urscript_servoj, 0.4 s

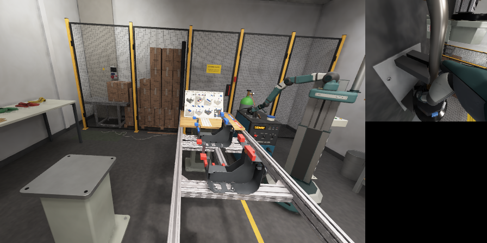R joints 102 94 60 -26 -78, -119 -677 -26, -69 -42 -59, 64 -73 -24, 23, tips 16 28 124, 21 59 124, 4 73 125. Torso joints 937. Base. Camera 1999 168 517, -64 -69 -34, -74 67 5
servoj([1.7859, 1.6348, 1.0443, -0.4475, -1.3692])
rq_move(193)
set_thumb([0.016, 0.028, 0.124])
set_index([0.021, 0.059, 0.124])
set_middle([0.004, 0.073, 0.125])
set_torso([0.937])
set_base([0.000, 0.000, 0.0000])

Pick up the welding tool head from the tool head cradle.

servoj([1.7859, 1.6287, 1.0529, -0.4541, -1.3684])
rq_move(255)
set_thumb([0.019, 0.062, 0.109])
set_index([0.020, 0.038, 0.116])
set_middle([0.004, 0.055, 0.120])
set_base([0.000, 0.000, 0.0001])
